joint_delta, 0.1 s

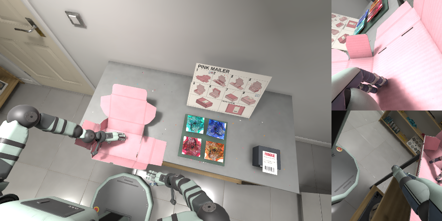R joints 109 61 8 113 6 -13 -137, 276 -297 828, -7 -10 -99, 7 99 -10, 24, tips 47 87 62, 22 121 81, 4 127 89, -14 122 82. L joints 93 8 20 97 -16 17 -73, 430 32 812, 1 -2 -100, -50 87 -2, 81, tips 12 10 103, 18 -86 105, 4 -92 104, -10 -90 102. Torso joints 831. Base. Camera 290 -317 1819, 38 10 -92, 25 -97 0

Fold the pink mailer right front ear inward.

R383469566519436615539500t500500500i500500500m500503497r500500500 L494497498492508493505499t501500500i501497499m500502501r500500500 B500500500
